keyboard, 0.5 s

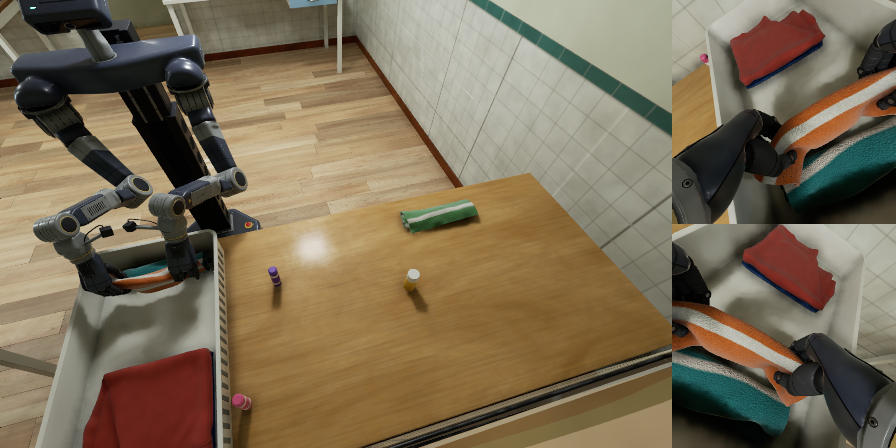R -656 836 403, 10 95 29, 25 26 -93, 8, tips 19 45 124, 20 74 125, 5 62 131, -12 57 122, -28 57 109. L -494 835 447, -24 95 20, -25 -26 93, 11, tips 22 -39 124, 21 -74 125, 9 -56 129, -12 -58 122, -28 -88 110. Base. Camera 1733, -1 80 59, 100 1 0

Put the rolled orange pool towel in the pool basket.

R> d1 f35 s6 i1 x8 L> d2 f35 s5 i2 x11
